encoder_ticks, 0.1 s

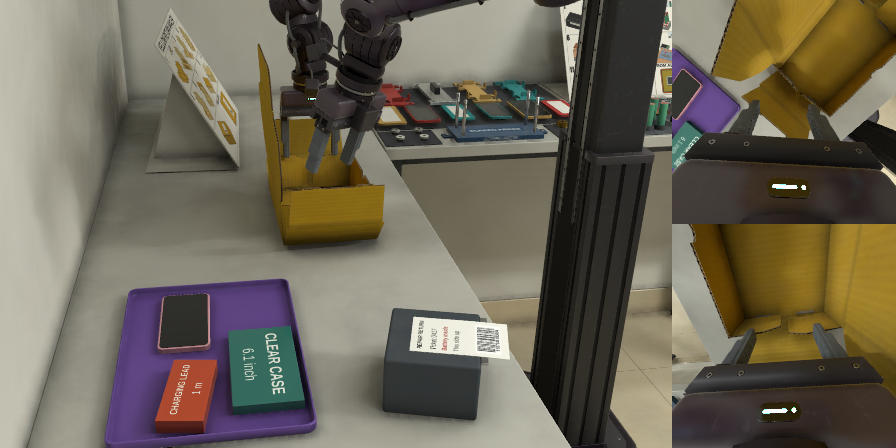R joints 55 31 -92 83 -64 -27 44, 421 -130 83, 1 0 -100, 100 2 1, 82. L joints 45 55 -78 110 -50 -34 73, 420 152 163, 26 -19 -94, -78 -62 -9, 68. Torso joints 932. Base. Camera 580 1328 594, -13 -90 -42, -99 14 0
2670,2406,1006,2990,1319,1742,2553,82,2563,2670,1158,3303,1478,1664,2883,68,932,0,0,2048

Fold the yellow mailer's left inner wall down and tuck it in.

2664,2402,1000,2975,1326,1747,2545,82,2462,2809,1195,3343,1706,1724,2948,40,931,0,0,2048
